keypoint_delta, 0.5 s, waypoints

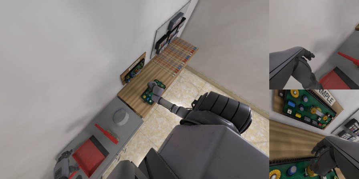R 162 905 372, -1 100 2, -21 -2 98, 22, tips 15 37 118, 23 75 128, 5 72 126, -11 40 66, -27 37 60. L -386 691 -210, -9 100 -1, 63 5 -78, 96, tips 15 12 123, 26 -105 124, 5 -106 125, -16 -106 122, -40 -102 103. Base. Camera 1806, 0 93 37, 100 0 0

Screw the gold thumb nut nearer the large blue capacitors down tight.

R503505490508501463494500532t501462507i500498498m500500500r500500500l500500500 L501500497499500499499501499 B500500500
